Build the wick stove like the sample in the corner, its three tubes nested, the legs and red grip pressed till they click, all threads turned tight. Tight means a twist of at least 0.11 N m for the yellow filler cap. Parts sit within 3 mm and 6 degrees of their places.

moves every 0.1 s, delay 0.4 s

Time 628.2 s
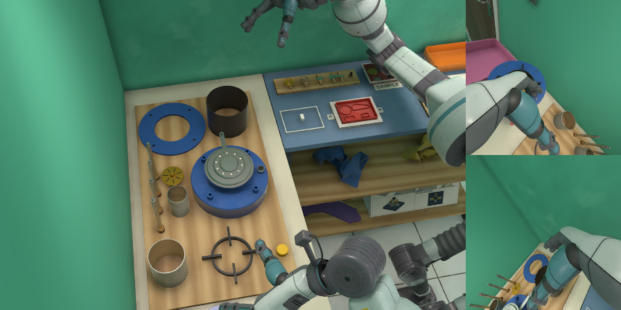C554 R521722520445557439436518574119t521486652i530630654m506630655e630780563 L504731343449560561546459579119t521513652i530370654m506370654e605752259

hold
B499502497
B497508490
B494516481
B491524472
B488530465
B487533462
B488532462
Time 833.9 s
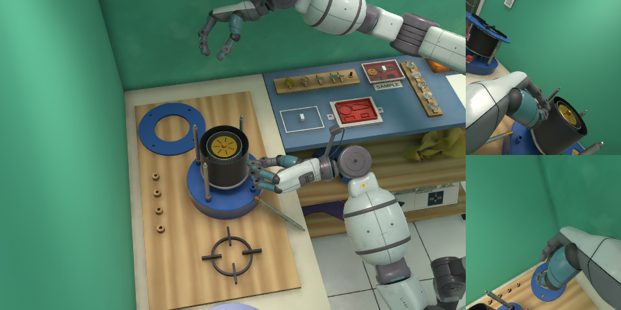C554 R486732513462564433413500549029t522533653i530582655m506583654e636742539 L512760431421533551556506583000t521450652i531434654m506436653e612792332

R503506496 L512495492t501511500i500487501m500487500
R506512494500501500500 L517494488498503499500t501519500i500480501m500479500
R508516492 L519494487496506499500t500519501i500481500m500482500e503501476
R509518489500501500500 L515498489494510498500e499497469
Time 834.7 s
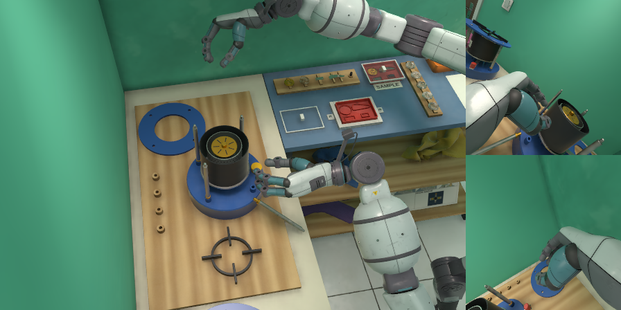C554 R489740509461564433413500550029t522533653i530582655m506583654e641745541 L521758426427538557564509576034t521470653i530415655m505415654e614792322

R509520489 L505503494490517496500e491482464
R509520489500501499500 L505503494490517496500e490479466
R509520490 L504503495490517496500e489476468
R509519490500501500500 L504503496490517496500e489474469
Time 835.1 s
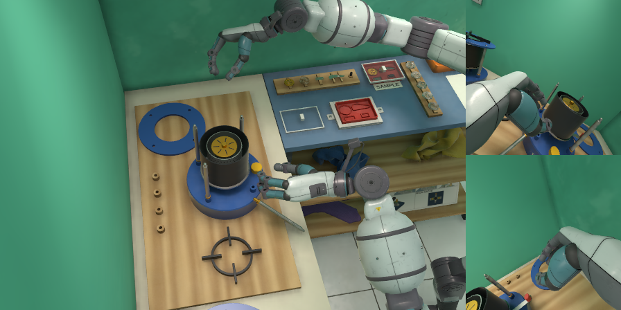C554 R493748505460564434414500551029t522533653i530582655m506583654e646747542 L524759424444551565581516557036t521471653i530414655m505414654e611787308

R509519490 L505503496490516496500e489473471
R510520489500501500500 L505503495490516496500
R510521489 L504503496490517496500
R509520490499501500500 L504503496490517496500
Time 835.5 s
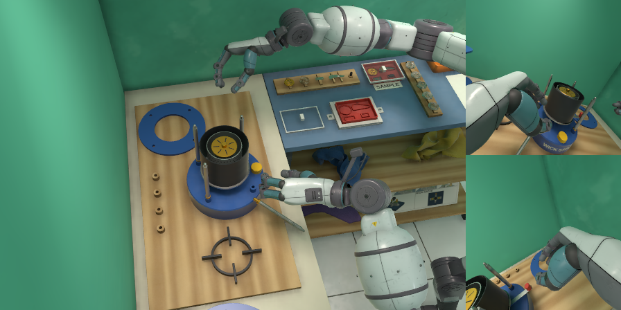C554 R496756500459564435415500553029t522533653i530582655m506583654e651750542 L527761422463563568592518534036t521471653i530414655m505414654e606777295

R508519490 L504503496490517496500
R509520490500501500500 L505503497490517495500
R510520489 L504503497490516495500e486467486
R509520489500501499500 L504503497490516496500
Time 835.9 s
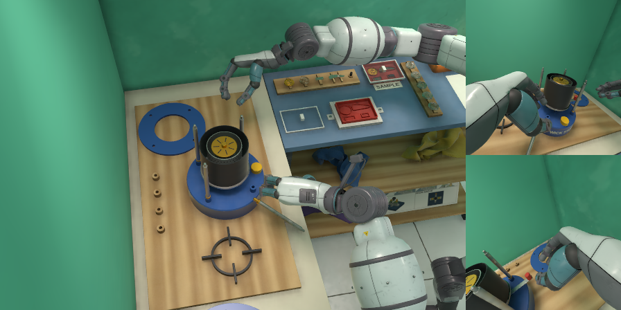C554 R500765496458563435416500554029t522533653i530582655m506583654e656754541 L530763420482575564598516508036t521471653i530414655m505414654e602766285

R509519490500502499500 L504504497489516496500
R509519490 L504504497489516496500
R509519490 L505503498490517496500
R507515492 L504504498491516499500
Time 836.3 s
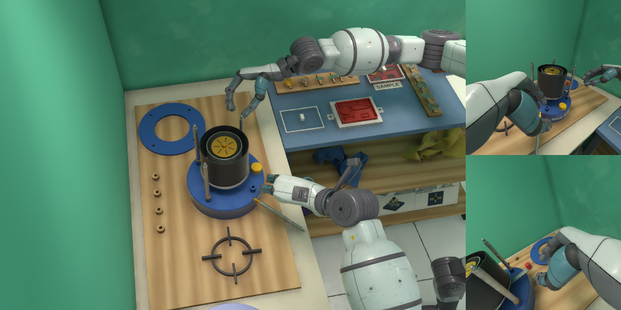C554 R504773491458564436417501555029t522533653i530582655m506583654e659759539 L533765419501584554598510483036t521471653i530414655m505414654e596753279

R504510495500501500500 L504506499491515502500
R502505498 L503507500492515506500
R501502499500500500500 L503508501493515509500e496490499
L503509500494515511500e498491497
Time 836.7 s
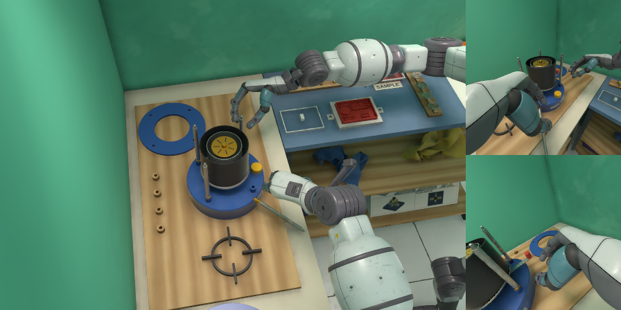C554 R507780488457564436417501556029t522533653i530582655m506583654e663764537 L535767417514590541592503462036t521471653i530414655m505414654e592743279

L503508500494515511500
L502508500494514511500
L503509501494514511500
L503509501494515511500
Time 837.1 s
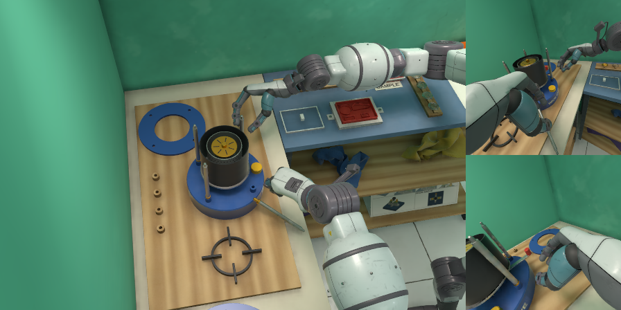C554 R508781487457564436418501557029t522533653i530582655m506583654e664765537 L536771417510595528581509442036t521471653i530414655m505414654e590739278

L503509500494515510500
L503509500495514510500
L504509500495514511500
L504509500494515511500
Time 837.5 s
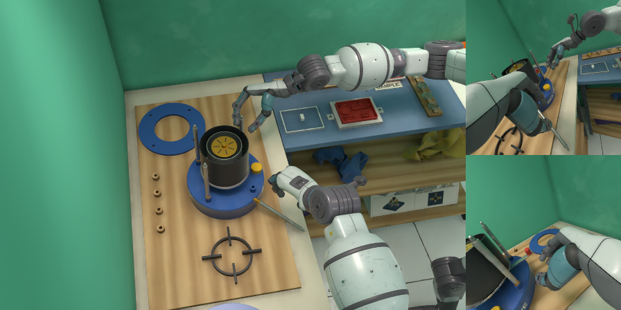C554 R508781487457564436418501557029t522533653i530582655m506583654e664765537 L537774417499598518564515425036t521471653i530414655m505414654e589737278

L503509499494515511500e497489499
L504510500494514510500
L504510499494514510500
L504509499494515511500
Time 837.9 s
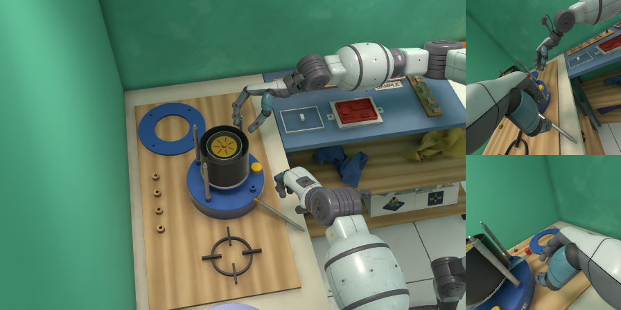C554 R508781487457564436418501557029t522533653i530582655m506583654e663765537 L538779416484598511541517410036t521471653i530414655m505414654e589735278

L503509499494515511500
L504510499494514510500
L504510500494514510500
L504510499494515511500
